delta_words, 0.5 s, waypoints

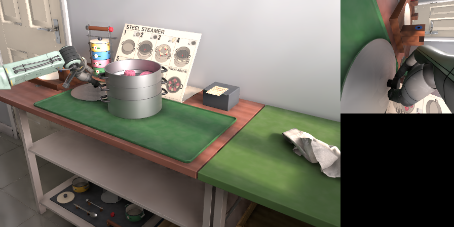R -342 501 1386, 55 67 49, -66 0 75, 15, tips 20 33 149, 20 81 150, 8 53 89, -14 49 79. Camera 558, 0 43 90, 100 -1 0

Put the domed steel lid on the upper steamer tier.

R left 1 up 55 away 1 tipleft 1 close 15t501518495i503479494m500500493r500500494
